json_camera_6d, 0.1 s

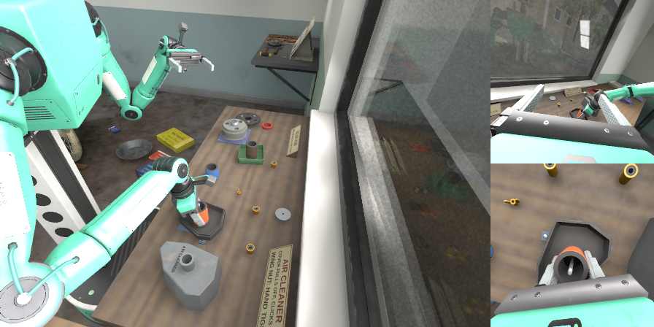R -144 165 795, 26 71 65, 16 64 -75, 48. L -170 -327 845, 57 59 -57, -80 24 -54, 110. Camera 1414, 2 -77 -64
{"right": {"position": [-0.144, 0.165, 0.795], "rotation": [0.953, -0.298, -0.054, 0.157, 0.638, -0.754], "gripper": 0.048}, "left": {"position": [-0.170, -0.327, 0.845], "rotation": [0.182, -0.768, -0.614, -0.804, 0.243, -0.542], "gripper": 0.110}}

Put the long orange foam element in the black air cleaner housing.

{"right": {"position": [-0.145, 0.169, 0.798], "rotation": [0.954, -0.296, -0.051, 0.156, 0.634, -0.758], "gripper": 0.046}, "left": {"position": [-0.169, -0.327, 0.845], "rotation": [0.182, -0.769, -0.613, -0.804, 0.243, -0.542], "gripper": 0.110}}
